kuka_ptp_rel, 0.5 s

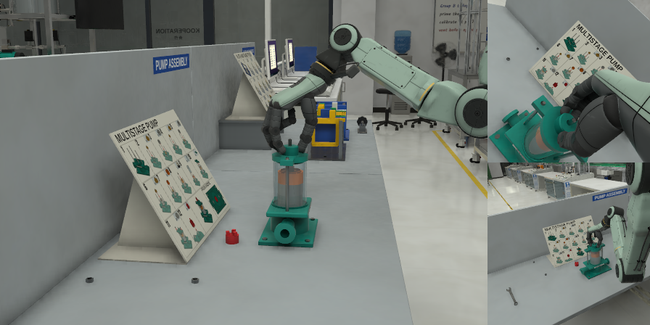R joints 30 11 109 27 -90 -39, 574 -156 207, 3 1 -100, 96 29 4, 28, tips 16 32 148, 31 78 150, 8 80 150, -13 51 68. Torso joints 828. Base. Camera 436 1216 448, 17 -96 -20, -98 -17 -1

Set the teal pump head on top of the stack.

PTP_REL {A1 0.03, A2 -0.18, A3 -0.89, A4 0.02, A5 0.92, A6 -0.50}
GRIP(13.1)
SET_thumb({thumb_x -2.7, thumb_y -16.5, thumb_z 6.6})
SET_index({index_x 1.9, index_y 9.0, index_z 3.3})
SET_middle({middle_x 0.3, middle_y 8.4, middle_z 3.7})
